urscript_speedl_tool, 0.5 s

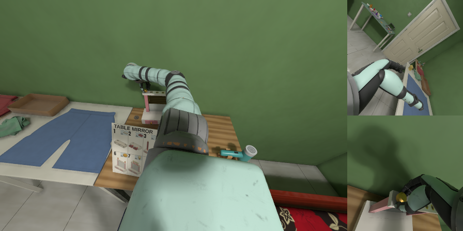R -179 466 712, 0 100 0, 47 0 88, 27, tips 13 20 104, 18 59 105, 3 58 105. L -403 357 -122, -32 -1 95, 91 -29 30, 81, tips 13 10 103, 18 -89 104, 3 -89 105. Base. Head -80 45. Camera 720, 3 71 71, 100 -5 0

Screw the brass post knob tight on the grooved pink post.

speedl(in_tool([-0.001, -0.001, 0.000, 0.01, -0.01, -2.13]), a=5) # right
rq_move(166) # right
set_thumb([-0.002, -0.002, 0.000]) # right
set_index([0.000, 0.002, 0.002]) # right
set_middle([0.000, 0.003, 0.000]) # right
speedl(in_tool([0.000, 0.001, 0.000, 0.00, 0.00, 0.00]), a=5) # left
rq_move(0) # left
set_thumb([0.000, 0.000, 0.000]) # left
set_index([0.000, 0.000, 0.000]) # left
set_middle([0.000, 0.000, 0.000]) # left
set_base([0.000, 0.000, 0.000])
set_head([0.00, 0.00])
